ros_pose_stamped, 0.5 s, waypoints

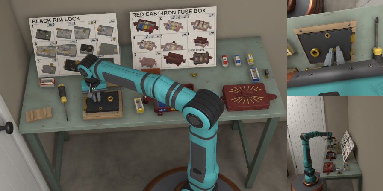R 232 546 60, 0 0 -100, -46 89 0, 10. Camera -770 -70 1521, 58 22 -78, 31 -95 -4
pose: {position: {x: 0.2319, y: 0.5463, z: 0.0597}, orientation: {x: 0.236, y: -0.972, z: 0.001, w: 0.002}}
gripper: {position: 0.0096}

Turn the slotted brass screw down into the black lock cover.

pose: {position: {x: 0.2315, y: 0.5454, z: 0.0601}, orientation: {x: 0.255, y: -0.967, z: 0.001, w: 0.003}}
gripper: {position: 0.0246}
